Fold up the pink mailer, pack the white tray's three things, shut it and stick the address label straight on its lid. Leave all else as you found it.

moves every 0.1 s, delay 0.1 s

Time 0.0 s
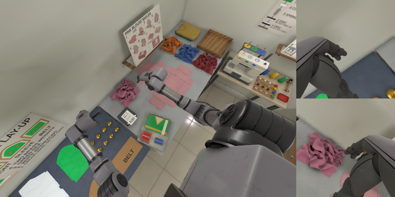C566 R493690361500600500419500559096t515488623i526605624m505606625r484606622l460602603e572647291 L404696300500600500580500441096t515512623i526395624m505394625r484394622l460398603e467638216 E447566

hold
Lm500502500
Lm500519499r501511501l500502501
Lm500544485r504542494l505524507
Lm500555462r505563467l511553495
Li500501500m500541456r503551447l512560467
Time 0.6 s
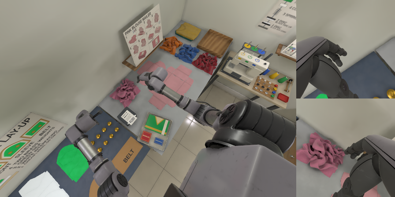C566 R493690361500600500419500559096t515488623i526605624m505606625r484606622l460602603e572647291 L404696300500600500580500441080t515512623i526395624m505439609r488437614l466425610e467638216 E447566

Lm500518469r501523457l507539453
Lr500504479l502511466
Li500499500m500501494r500501493l499499485
Lm500500495r500500495l500499494
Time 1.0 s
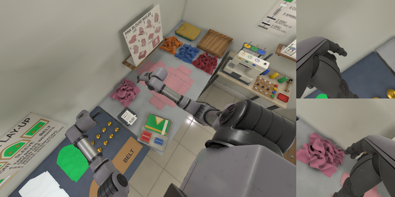C566 R493690361500600500419500559096t515488623i526605624m505606625r484606622l460602603e572647291 L404696300500600500580500441071t515512623i526395624m505456578r489461570l473463563e467638215 E447566

Rm500498500 Lr500499496
Rm500481499r501490501l500498501
Rm500456485r504458494l505476507
Rm500445462r505437467l511447495
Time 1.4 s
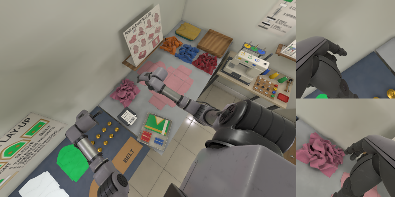C566 R493690361500600500419500559092t515488623i526605624m505584623r485591623l462596606e572647291 L404696300500600500580500441072t515512623i526395625m505456574r489460566l473463560e467638216 E447566

Ri500499500m500459456r504449447l512440467
Rm500482469r501477457l507461453
Rr500496479l502489466
Ri500501500m500499493r500499493l499501485
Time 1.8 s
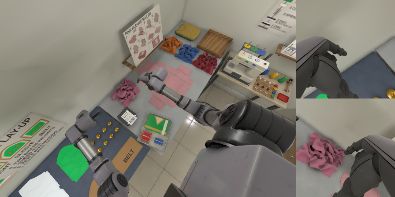C566 R493690361500600500419500559071t515488623i526604625m505544579r489540571l473536566e572647291 L404696300500600500580500441072t515512623i526395625m505456574r489460566l473463560e467638216 E447566

Rr500500495l500501494
B500498500
Rr500501498 B499494500
B497487500
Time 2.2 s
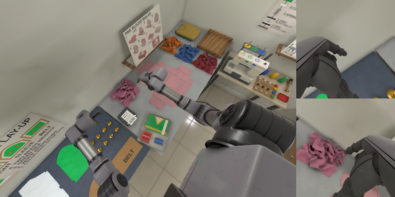C566 R493690361500600500419500559072t515488623i526605625m505543575r489540566l473537560e572648291 L404696300500600500580500441072t515512623i526395625m505456574r489460566l473463560e467638216 E447566

B495480499
B493473499
B492467499
B492461499
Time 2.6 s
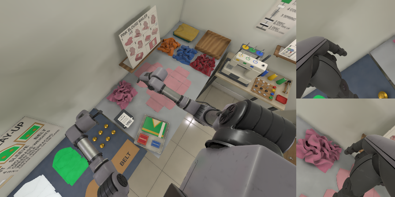C566 R493690361500600500419500559072t515488623i526605625m505543575r489540566l473537560e572647291 L404696299500600500580500441072t515512623i526395625m505456574r489460566l473463560e467638216 E447566

B490455499
B489451499
B488446499
B487441498
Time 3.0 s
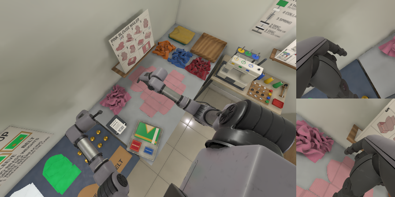C566 R493690361500600500419500559072t515488623i526605625m505543575r489540566l473537560e572648291 L404696299500600500580500441072t515512623i526395625m505456574r489460566l473463560e467638216 E447566

B486438498
B485434498
B484433498
B484431498
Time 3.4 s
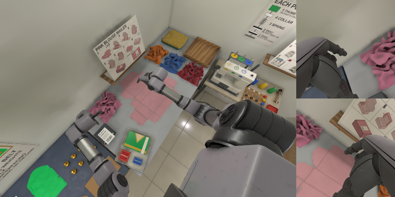C566 R493690361500600500419500559072t515488623i526605625m505543575r489540566l473537560e572648291 L404696300500600500580500441072t515512623i526395625m505456574r489460566l473463560e467638215 E447566

B484428498
B483427498
B483429498
B484430498
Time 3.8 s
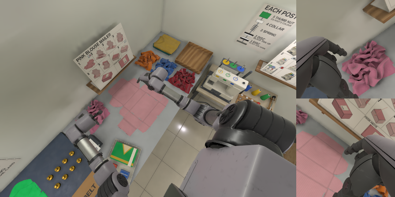C566 R493690361500600500419500559072t515488623i526605625m505543575r489540566l473537560e572647291 L404696300500600500580500441072t515512623i526395625m505456574r489460566l473463560e467638216 E447566

B485430498
B484430498
B485434498
B485436498
